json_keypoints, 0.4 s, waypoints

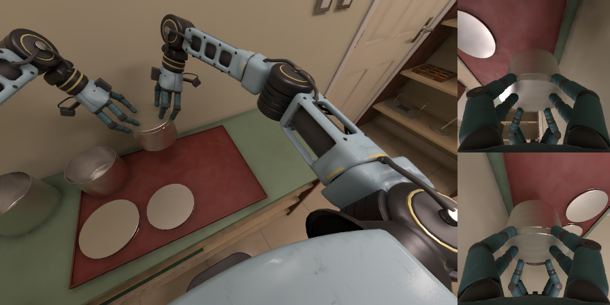R 616 -49 236, 0 45 -89, -100 1 0, 52, tips 18 -34 131, 19 34 131, -19 34 131, -19 -34 131. L 616 63 237, 0 -42 -91, 100 -1 0, 53, tips 19 35 131, 19 -34 131, -19 -34 131, -19 34 132. Base. Camera 125 -42 564, 55 -28 -79, -45 -89 0
{"right": {"points": [615.5, -102.4, 343.7, 651.9, -49.3, 236.2, 579.8, -48.4, 236.4], "thumb": [18.3, -34.1, 131.2], "index": [18.6, 34.3, 131.0], "middle": [-18.6, 34.2, 131.2], "ring": [-18.6, -34.2, 131.0]}, "left": {"points": [616.0, 113.3, 345.9, 652.2, 62.6, 237.1, 579.4, 63.1, 237.0], "thumb": [18.7, 34.6, 131.2], "index": [18.6, -34.3, 131.1], "middle": [-18.6, -33.8, 130.7], "ring": [-18.6, 34.1, 131.6]}, "base": [0.0, 0.0, 0.000]}

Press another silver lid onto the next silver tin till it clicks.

{"right": {"points": [613.5, -87.4, 346.1, 642.0, -32.2, 239.6, 585.0, -32.4, 239.5], "thumb": [16.0, -30.3, 131.1], "index": [18.6, 27.9, 131.3], "middle": [-18.6, 33.7, 131.2], "ring": [-18.6, -34.5, 131.0]}, "left": {"points": [614.1, 113.5, 346.9, 642.0, 59.6, 239.5, 584.7, 61.0, 239.3], "thumb": [15.8, 28.8, 130.0], "index": [18.6, -26.2, 130.5], "middle": [-18.6, -33.9, 130.6], "ring": [-18.6, 34.2, 130.8]}, "base": [-0.9, 83.5, 0.002]}
